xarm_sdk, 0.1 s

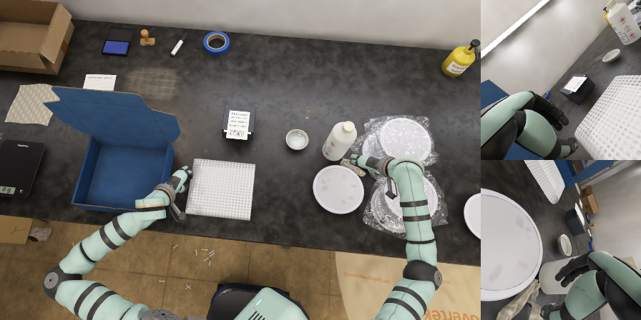R 640 -305 100, 32 -10 -94, 36 93 2, 38, tips 12 14 104, 18 65 105, 3 65 105. L 500 268 155, 24 -12 -96, -94 23 -27, 21, tips 13 -23 104, 18 -56 105, 4 -58 105. Base. Camera 189 60 1185, 36 4 -93, 11 -99 0
right.set_servo_cartesian([640.4, -304.9, 99.9, 178.5, 19.6, 158.3])
right.set_gripper_position(398)
right.move_thumb(12.4, 14.4, 104.0)
right.move_index(17.7, 64.8, 105.2)
right.move_middle(3.5, 64.7, 104.8)
left.set_servo_cartesian([499.5, 267.7, 154.7, -164.6, -3.5, -104.8])
left.set_gripper_position(221)
left.move_thumb(13.1, -23.4, 103.7)
left.move_index(17.7, -55.8, 105.0)
left.move_middle(3.5, -58.2, 105.1)
base.move(0.0, 0.0, 0.0)

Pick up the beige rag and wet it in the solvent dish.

right.set_servo_cartesian([645.9, -306.2, 95.9, 178.6, 20.0, 158.2])
right.set_gripper_position(407)
right.move_thumb(12.3, 13.8, 104.0)
right.move_index(17.6, 65.1, 105.2)
right.move_middle(3.5, 64.9, 104.9)
left.set_servo_cartesian([509.5, 218.2, 149.9, -161.7, -3.8, -107.5])
left.set_gripper_position(297)
left.move_thumb(12.9, -19.2, 104.6)
left.move_index(17.7, -58.9, 105.6)
left.move_middle(3.5, -59.2, 105.4)
base.move(-0.1, 0.0, 0.0)
